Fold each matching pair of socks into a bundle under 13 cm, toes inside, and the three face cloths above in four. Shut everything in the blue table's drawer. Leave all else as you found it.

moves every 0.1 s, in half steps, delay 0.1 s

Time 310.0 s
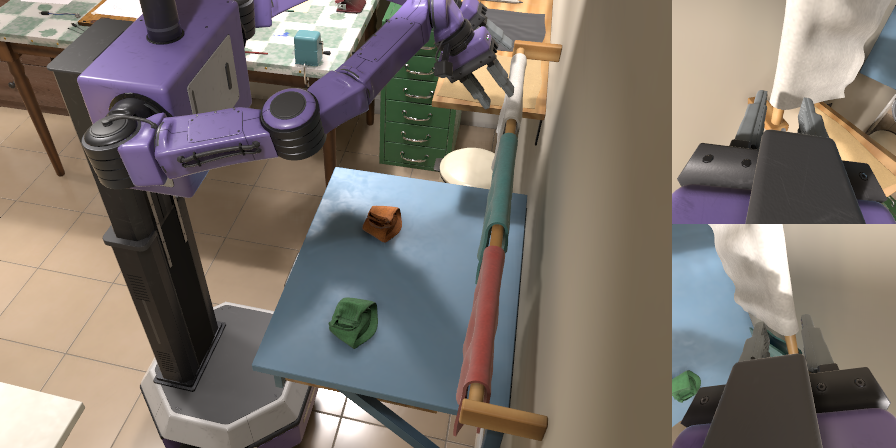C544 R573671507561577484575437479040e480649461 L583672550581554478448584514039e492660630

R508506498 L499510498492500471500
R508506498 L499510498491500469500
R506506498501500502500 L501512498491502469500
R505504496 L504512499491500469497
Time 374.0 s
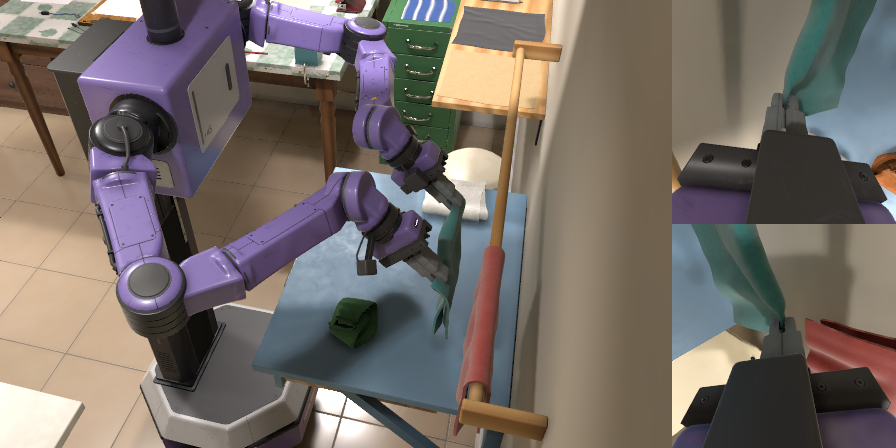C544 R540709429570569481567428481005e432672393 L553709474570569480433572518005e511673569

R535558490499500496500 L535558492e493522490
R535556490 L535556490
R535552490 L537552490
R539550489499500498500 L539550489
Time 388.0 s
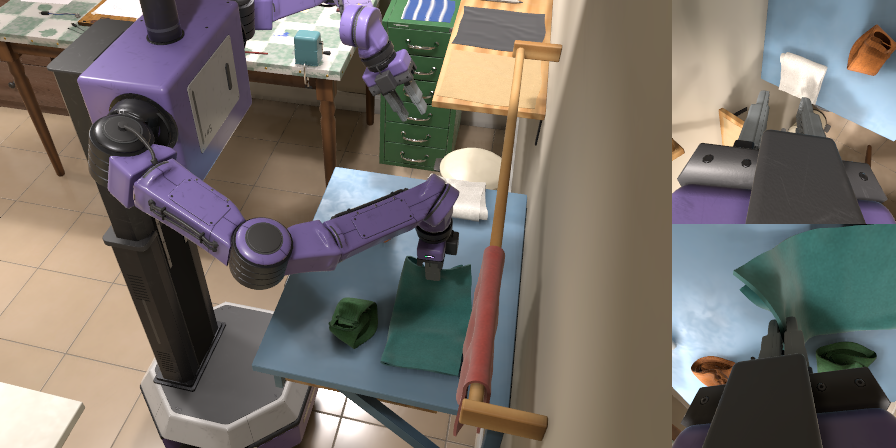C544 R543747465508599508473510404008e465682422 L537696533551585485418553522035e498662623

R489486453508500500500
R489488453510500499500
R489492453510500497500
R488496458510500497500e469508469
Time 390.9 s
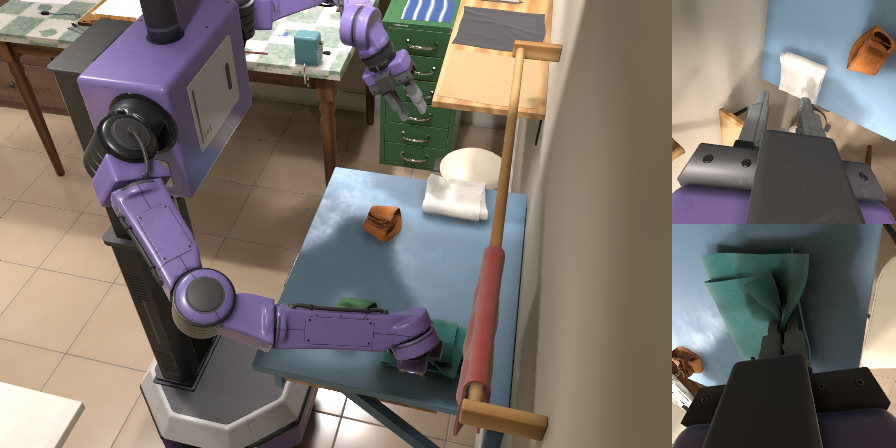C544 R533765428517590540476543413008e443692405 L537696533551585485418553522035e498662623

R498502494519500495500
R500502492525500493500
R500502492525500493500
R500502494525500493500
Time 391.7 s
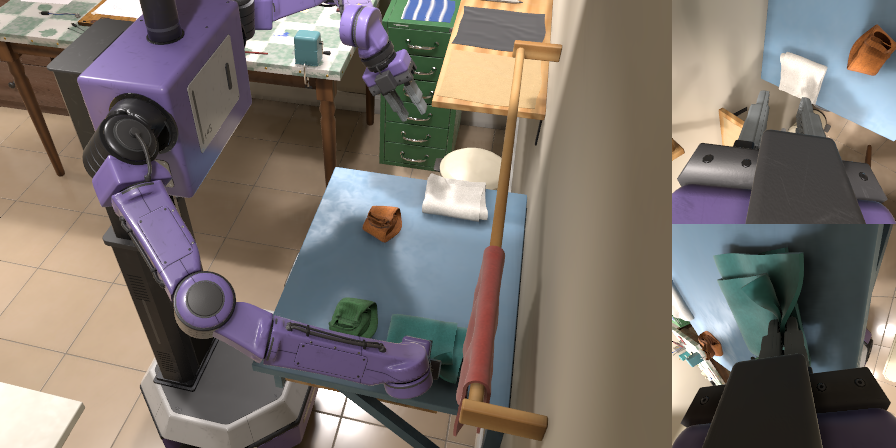C544 R533765427522577560480564426008e443695407 L537696533551585485418553522035e498662623

R499500498
hold
R499500498498500501504
R498500494490500503500
R497500490481500505514
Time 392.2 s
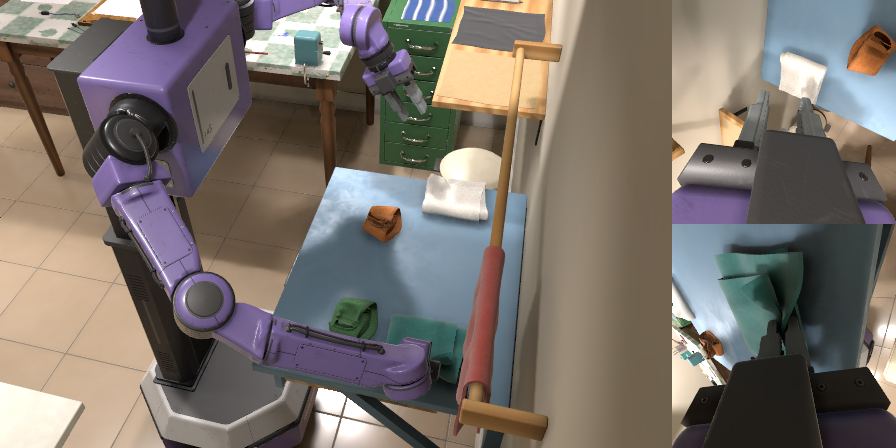C544 R533765426523577560480564426012e443695407 L537696533551585485418553522035e498662623

R496500487475500507500
R494502485474500509500e498488492
R496500485477500506500
R495500483479500506500
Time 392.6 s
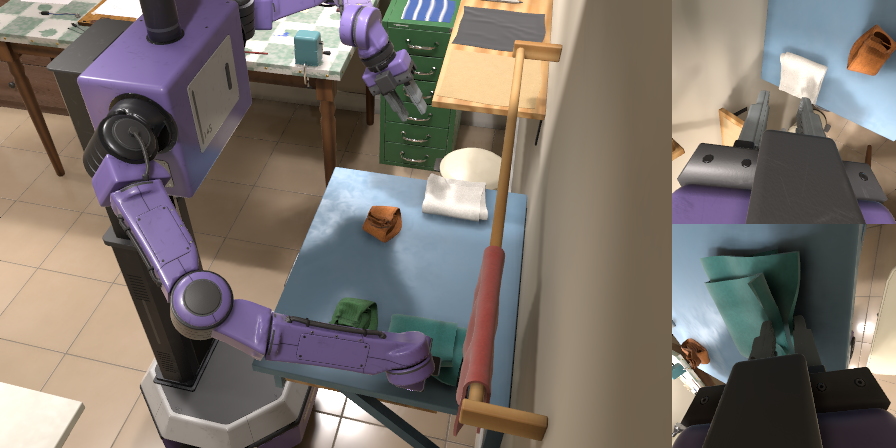C544 R532766424519586548477551417024e443693405 L537696533551585485418553522035e498662623

R495500481481500505500
R494500479483500505500
R495500481483500505500
R495502481483500505500
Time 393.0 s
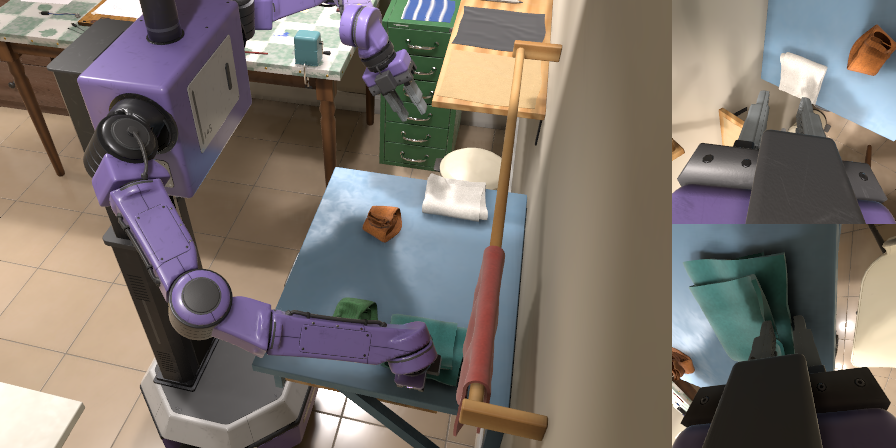C544 R532766420516591537476540412024e442691404 L537696533551585485418553522035e498662623

hold
R498500494
R499500498498500501500
hold
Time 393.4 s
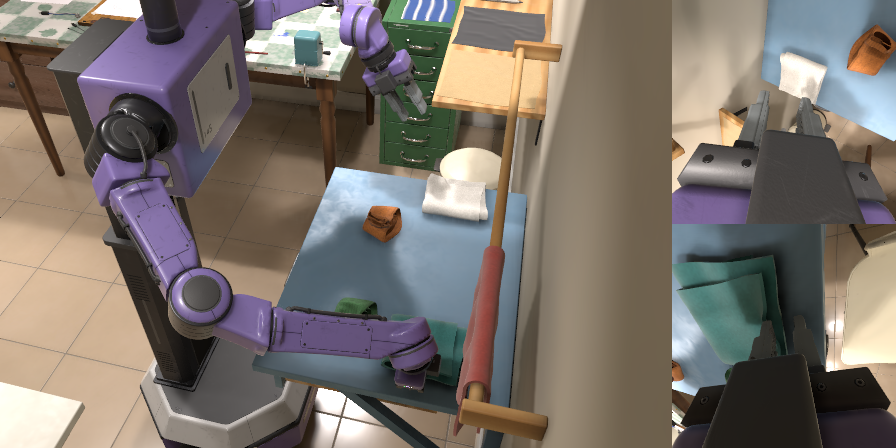C544 R531766418515594531475534409024e443690404 L537696533551585485418553522035e498662623

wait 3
R501500502
R499500504
hold
hold
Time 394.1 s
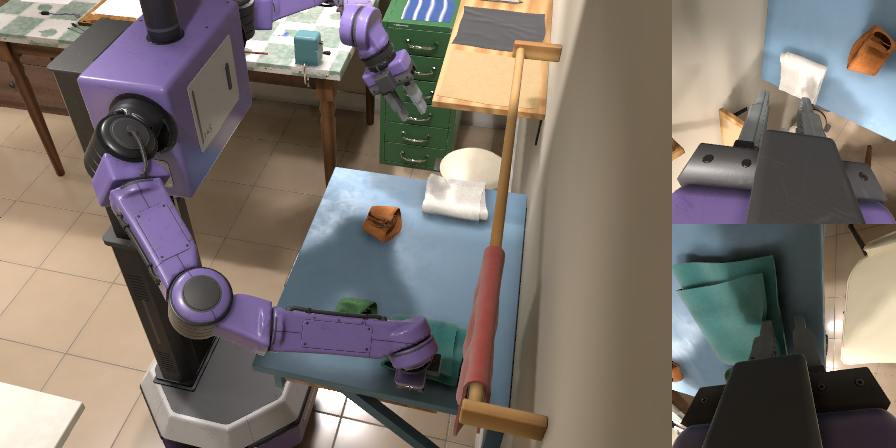C544 R531766419515594531475534409024e443689404 L537696533551585485418553522035e498662623

hold
R499488498498498501500
R496476495494496502500
R496462493492494502500
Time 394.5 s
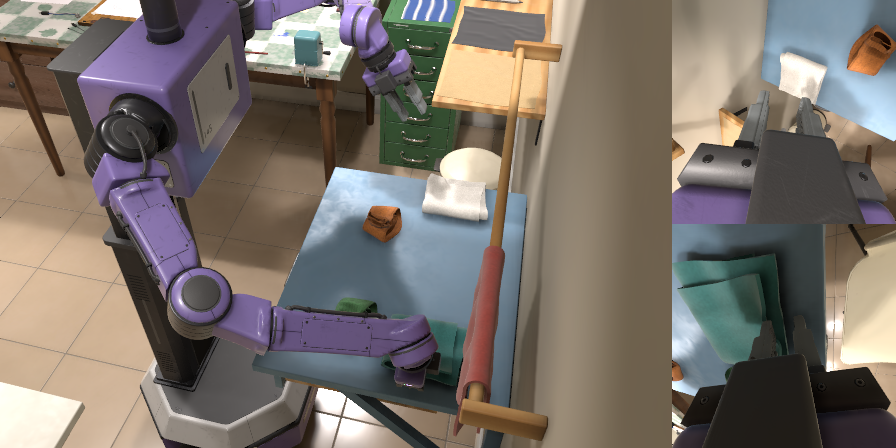C544 R531765419514594531476533409024e443689404 L537696533551585485418553522035e498662623

R494456493490494503500
R494454493490492503500e495482489
R493456491490490503500e495484491
R492458492488488503500e495484491
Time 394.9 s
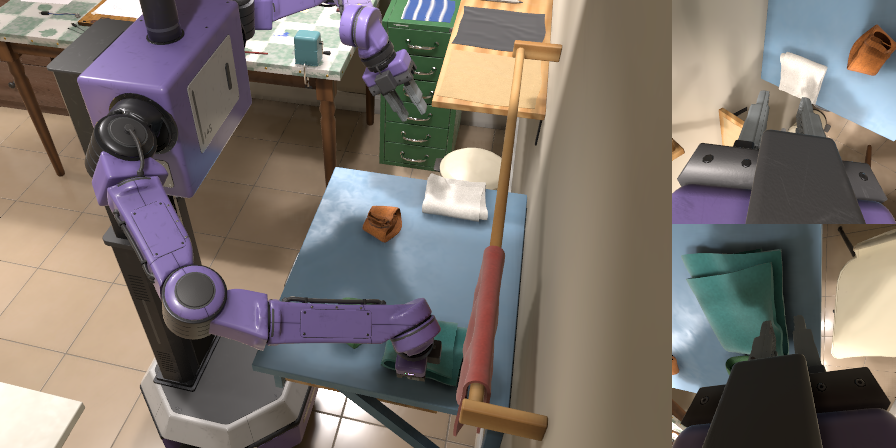C544 R530757417512596526479528406024e442685401 L537696533551585485418553522035e498662623

R490460493488486503500e497482490
R485460492487482504500
R481460491485478504503
R477460492482474503500
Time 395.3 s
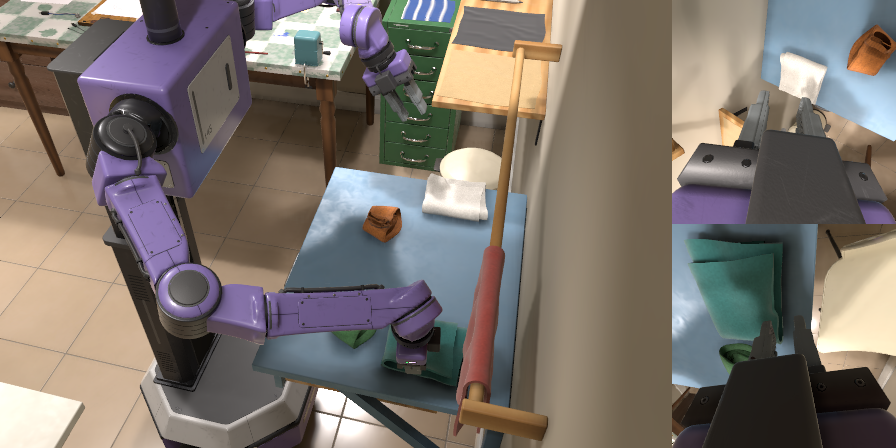C544 R528750416508598519488520403024e441682399 L537696533551585485418553522035e498662623

R475462492482472501500
R475462492482472501500
R473462493482470501505
R473462493482468501500e482486488
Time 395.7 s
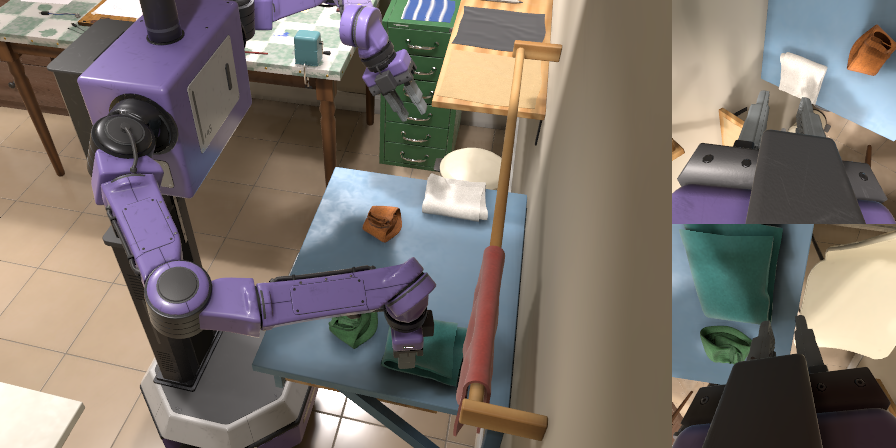C544 R523743414505599509505508400032e439678397 L537696533551585485418553522035e498662623

R471464494481468499500
R474468495481470499500
R474468495483470499503
R476472494485472498500
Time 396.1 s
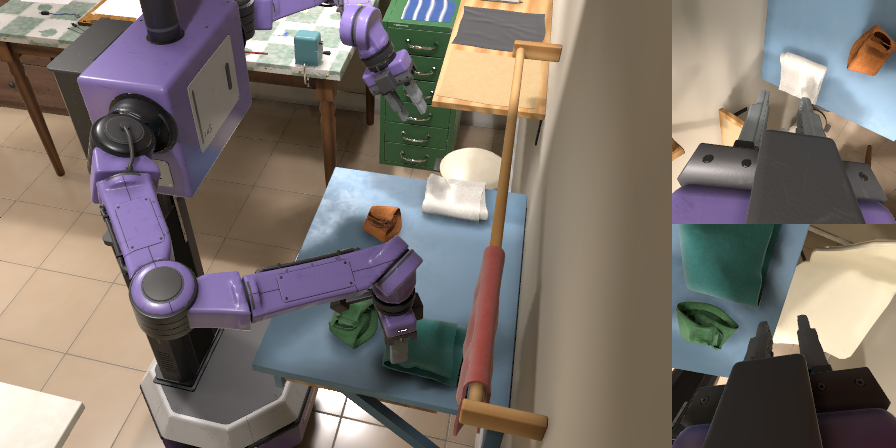C544 R518736413505600498524496403035e435675394 L537696533551585485418553522035e498662623

R478474494485476498500
R482478497487480497500
R486482496491484496500
R491488498495490497500
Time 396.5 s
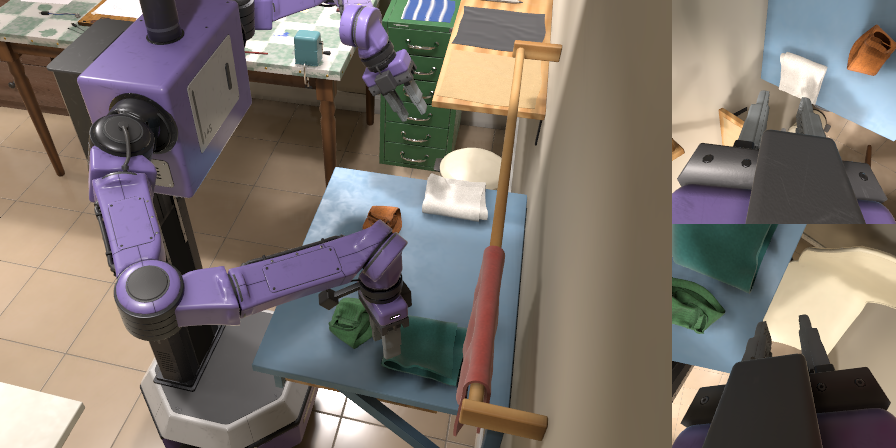C544 R515732412508599490538487408035e431673392 L537696533551585485418553522035e498662623

hold
hold
R500500500
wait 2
B500500492
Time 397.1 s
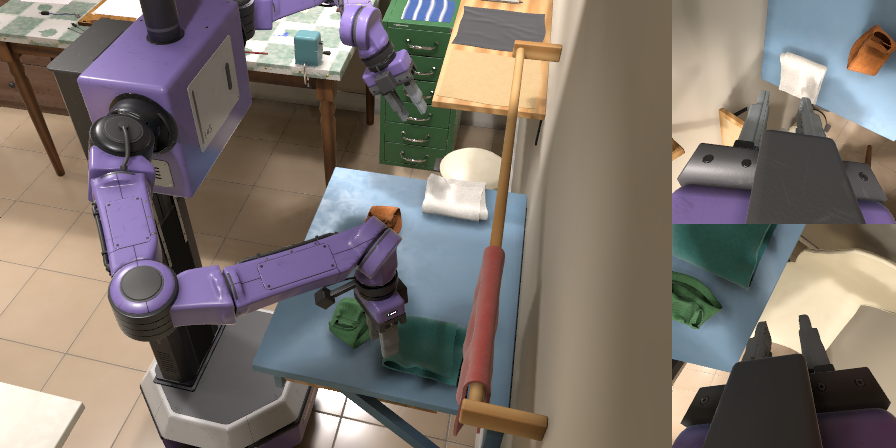C544 R514731412510599489541486410035e429672392 L537696533551585485418553522035e498662623

B500500479
R498500499 L499500498 B500500463
B500500449
R496500495 L498498494 B500500438
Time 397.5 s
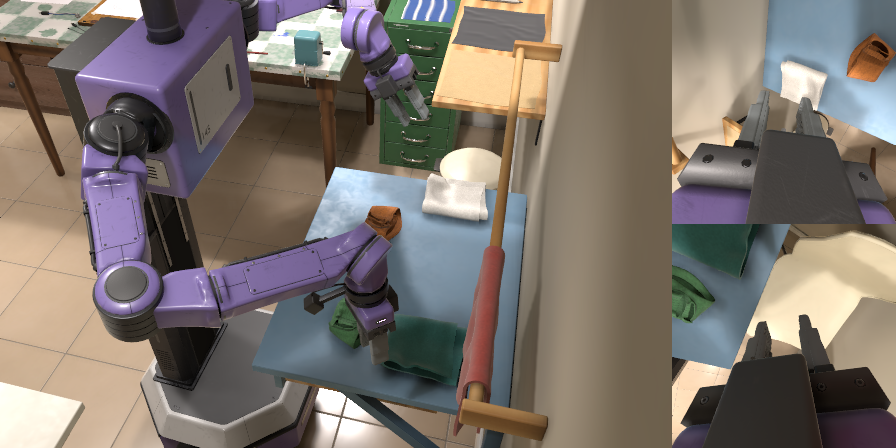C544 R508731407509599488536486408035e422672391 L538696526550585482420553527035e503662618

B500500431
L499500498 B500500427
R498500501 L500500500 B500500426
B500500430
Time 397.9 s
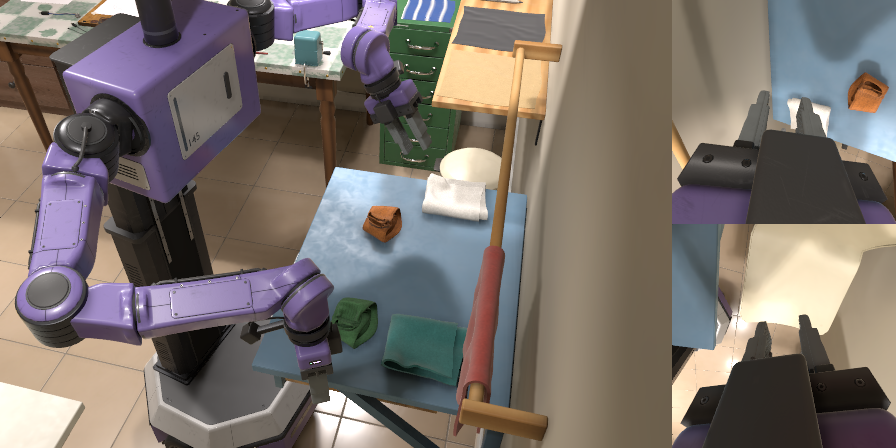C544 R482731389506599487517486402035e395672390 L535696499546585473427553542035e520662597

B500500437
R500500500 B500500447
B500500459
B500500474
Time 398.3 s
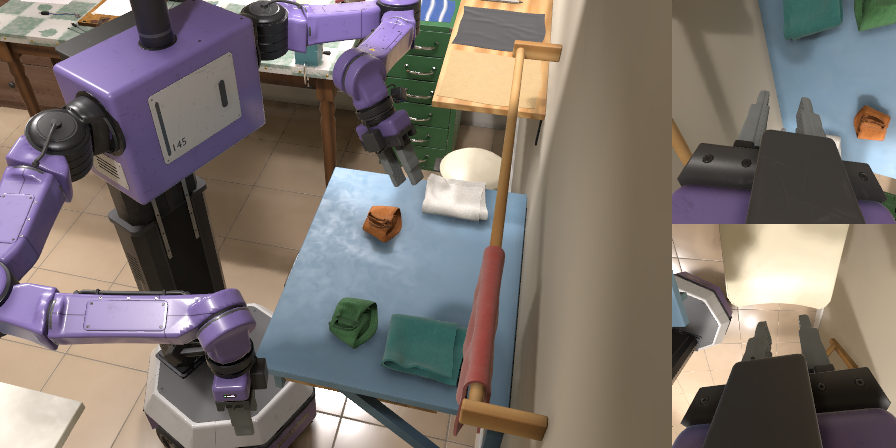C544 R455731377504599486498486401035e370672395 L528696475540585465436553555035e532662574

R504498502 L501500504 B500500489
R506498503 L503500506
hold
hold
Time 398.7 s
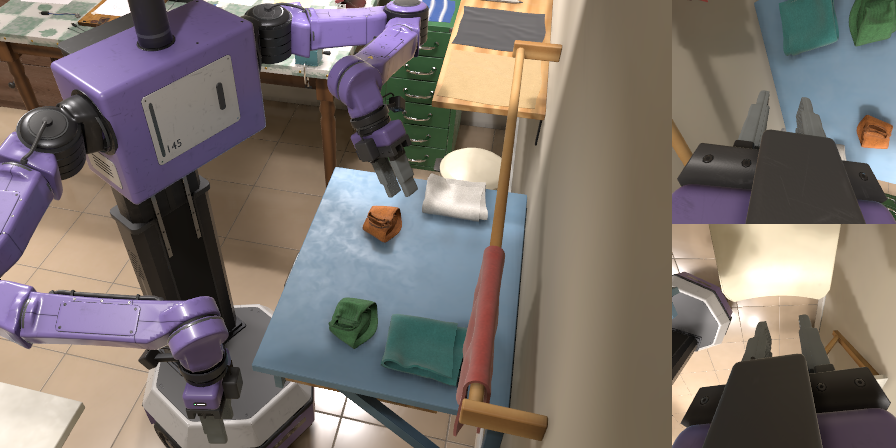C544 R448731375503599486493486401035e364672397 L526696470538585463439553558035e534662568

hold
L499500499
hold
hold
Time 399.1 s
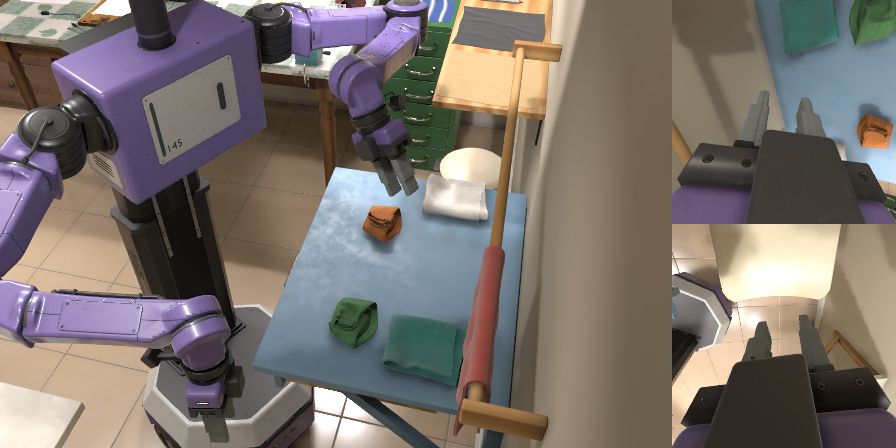C544 R449731375503599486493486401035e364672397 L526696470538585463439553558035e534662569

hold
R514490500496492501500 L500498492500498500500
R527482499492484500500 L499496482499494499500
R540474498487476501500 L499494470499490499500
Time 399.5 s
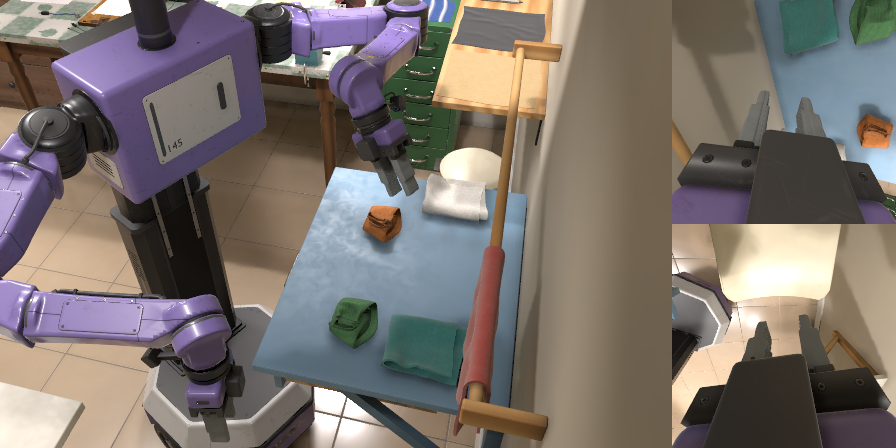C544 R449730375503599485494485401035e365672397 L526696470538585463438553558035e534662568

R544470497484472501500 L499494467499490499500
R550466500483468500500 L501494463499488499500
R552464500482466498500 L501494463499488499500
R557462501480464497500 L498492460499488499500
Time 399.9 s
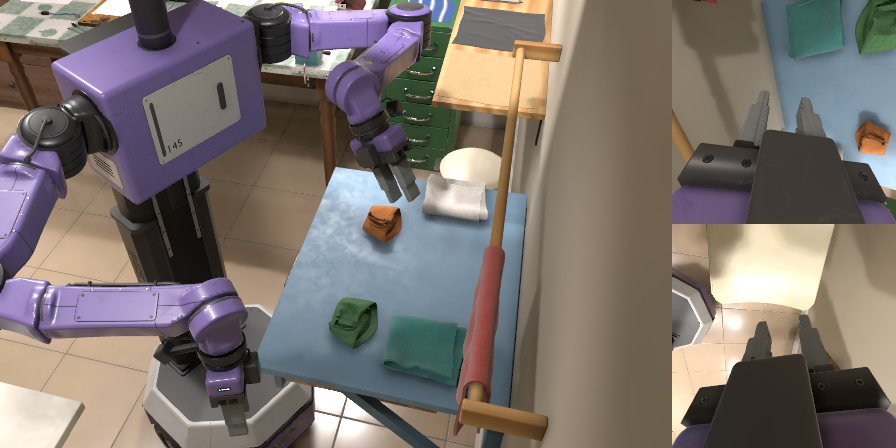C544 R457725375506597477511477403035e370671396 L526695465541584465435554554035e535661561

R559460498480464497500e530506499 L499492459499488499500
R562458499480462494500 L500492456499486499500
R564458497480462494500 L501492455500486497500e496496438
R567454497479460490500 L500492453500486497500
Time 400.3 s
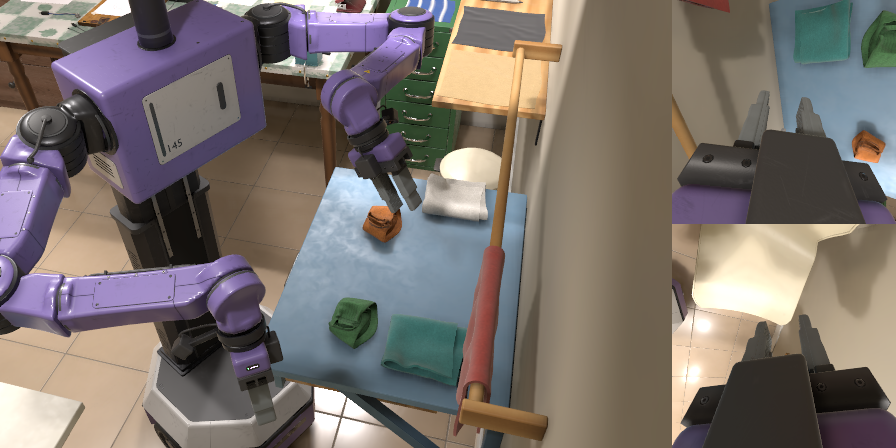C544 R468718375514594468531465412035e376672395 L526693457545584468431555548035e535659551

R567454497479458490500 L498492452499486499500
R568454499480458488500 L500492453497484497500
R566454500480458488500 L500492453497484497500
R566454500481460485500 L500492453499484499500
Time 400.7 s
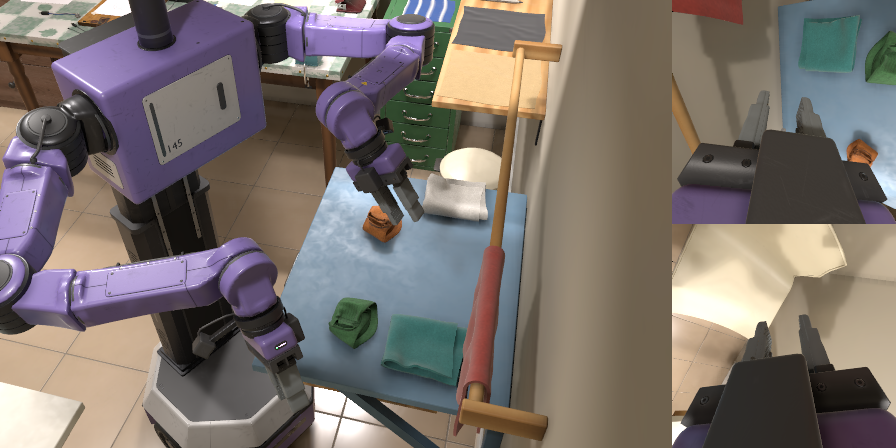C544 R480710374528588462550453427035e381671395 L526692449548583472428556541035e533658540

R565454499482460484500e516504502 L500492453499486499500
R564456497485460484500e514510503 L498490455499486499500
R562458499486462483500 L498492455500486497500
R559460498488462481500 L498492458500488497500e477492450
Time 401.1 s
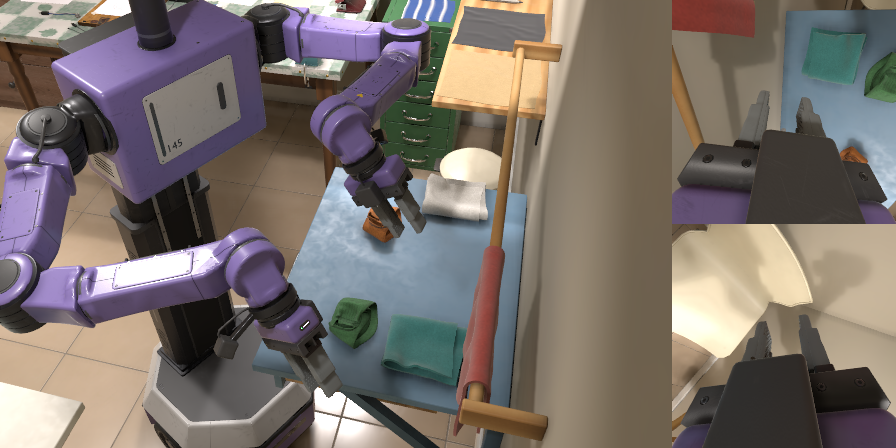C544 R492702374545581462561441447035e384671396 L526691440552582477425557534035e530655530

R557462498489464483500 L499492459499488499500e477500453
R554464498490466484500 L499492462497488497500e478498460
R550466500492470486500 L499494465497488497500
R545468498493472484500 L501496469499490499500
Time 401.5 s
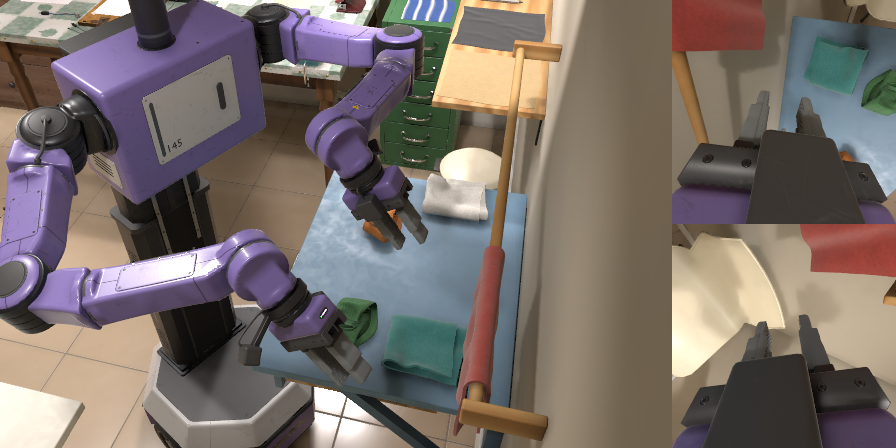C544 R502695374561573469565432466035e387672396 L526689432554582481423558527035e526654521

R541470499495474486500 L498494472499492499500
R535476499496478487500 L499494476499492499500
R528480501496482490500 L499496479499494499500
R518486499
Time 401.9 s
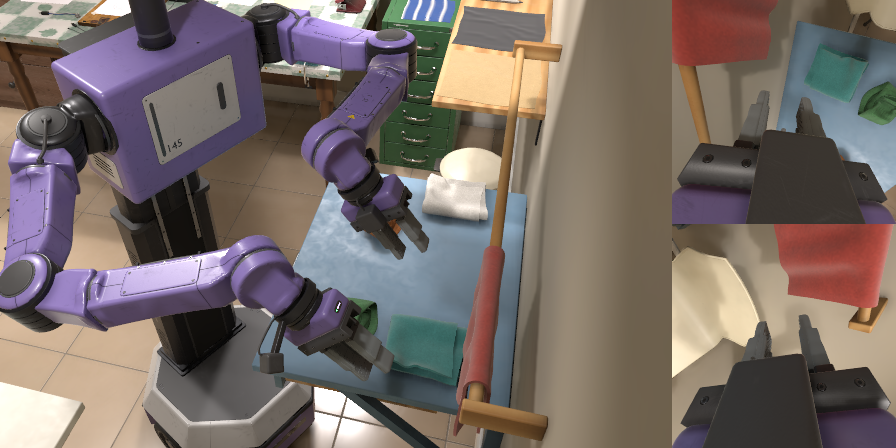C544 R510690373571567477563425480035e390672397 L526689427556581484422559522035e522652515

R508492500499496496500 L500498494
L500498500500500500500
hold
hold
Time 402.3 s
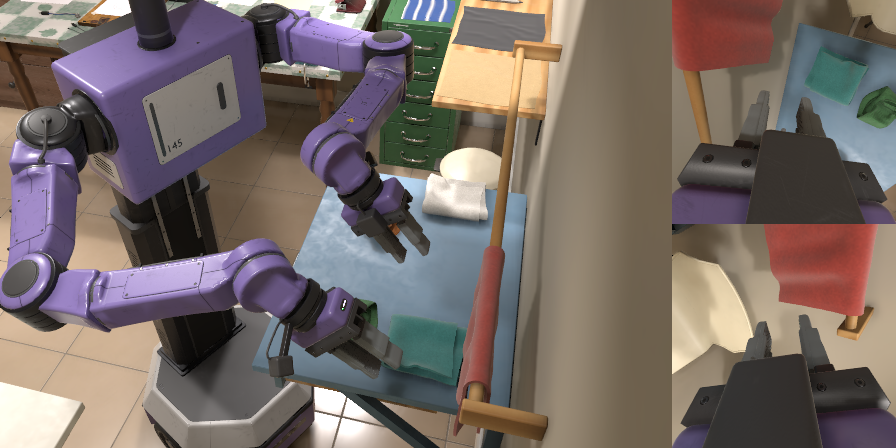C544 R512688373574564480562423483035e391672397 L526688425557581484422559521035e521652514

hold
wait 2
R500502500
hold
hold
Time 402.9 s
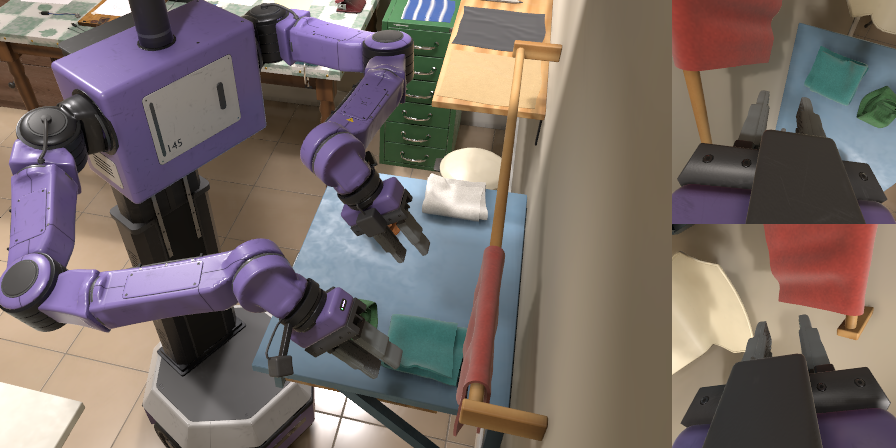C544 R512688373574564480562423483035e390672397 L526688425557581485422559521035e521652513

hold
R507492499500498497500 L507490493500500497500
R516482496499498493500 L514478486
R524474493497500491500 L520466478499500496500e486492483
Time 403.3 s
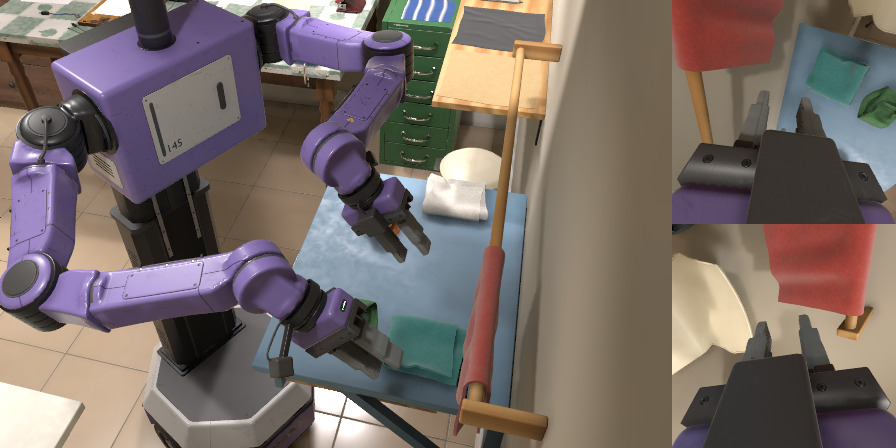C544 R513688373575563480561423483035e391672397 L527687425557581485422559521035e521652513

R530470491496500490500 L523460475497500494500e486496483
R533468491497500489500 L527458474499500493500
R534468489496500487500e525500506 L529460475499500493500
R533472491496500487500e525502506 L530464477497500494500
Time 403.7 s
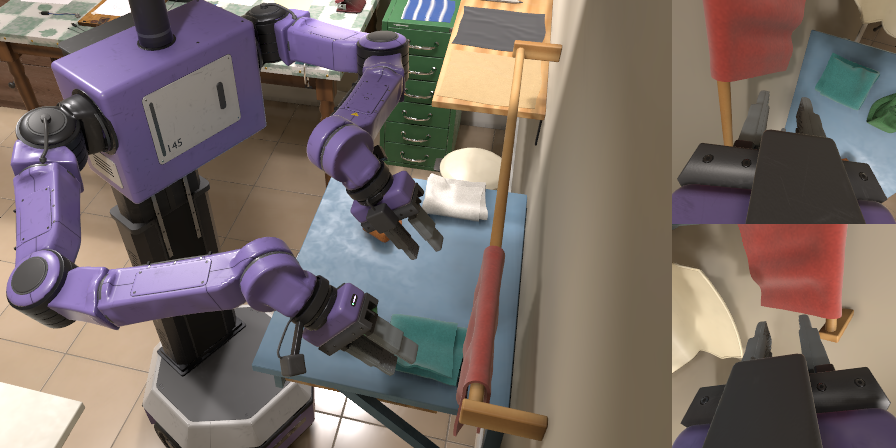C544 R518682371579558479556419485035e394671397 L531681420560579484424562521035e518650510

R530478491497500489500e522502506 L529470478497500494500
R528482492497500489500e522502506 L529478481497500494500
R528486492496500490500e520500506 L529484484
R530488494496500490500e521502508 L530488485
